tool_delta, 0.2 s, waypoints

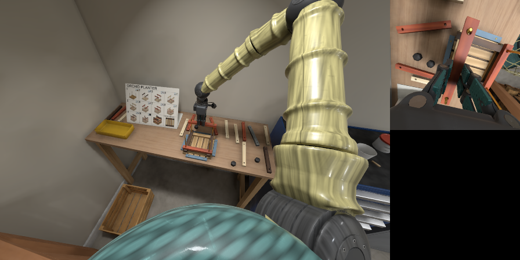R 41 626 678, 0 100 0, -23 0 -97, 21. Base. Head -27 46. Camera 782, 0 72 69, 100 0 0

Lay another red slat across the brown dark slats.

R500500538500500500479
